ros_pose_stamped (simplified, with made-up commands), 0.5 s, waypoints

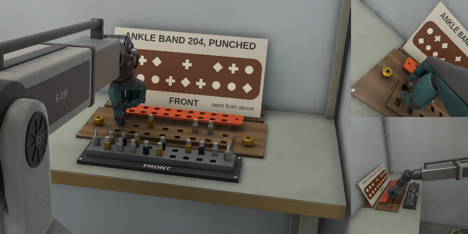R 747 317 31, 0 0 -100, 93 37 0, 10, tips 15 27 122, 15 68 123, 6 36 86, -8 32 78, -18 32 70. Base. Camera -280 -465 604, 78 48 -41, 53 -84 3
pose: {position: {x: 0.7467, y: 0.3175, z: 0.0310}, orientation: {x: 0.562, y: 0.827, z: 0.001, w: 0.001}}
gripper: {position: 0.0099}
thumb: {thumb_x: 0.0149, thumb_y: 0.0273, thumb_z: 0.1220}
index: {index_x: 0.0155, index_y: 0.0683, index_z: 0.1230}
middle: {middle_x: 0.0061, middle_y: 0.0361, middle_z: 0.0864}
ring: {ring_x: -0.0084, ring_y: 0.0316, ring_z: 0.0780}
little: {little_x: -0.0180, little_y: 0.0323, little_z: 0.0699}
base: {forward: 0.0000, left: 0.0000, turn_left: 0.000}

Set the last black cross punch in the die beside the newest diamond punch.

pose: {position: {x: 0.7467, y: 0.3174, z: 0.0315}, orientation: {x: 0.562, y: 0.827, z: 0.001, w: 0.001}}
gripper: {position: 0.0017}
thumb: {thumb_x: 0.0150, thumb_y: 0.0342, thumb_z: 0.1220}
index: {index_x: 0.0155, index_y: 0.0646, index_z: 0.1222}
middle: {middle_x: 0.0059, middle_y: 0.0358, middle_z: 0.0857}
ring: {ring_x: -0.0084, ring_y: 0.0313, ring_z: 0.0772}
little: {little_x: -0.0179, little_y: 0.0323, little_z: 0.0698}
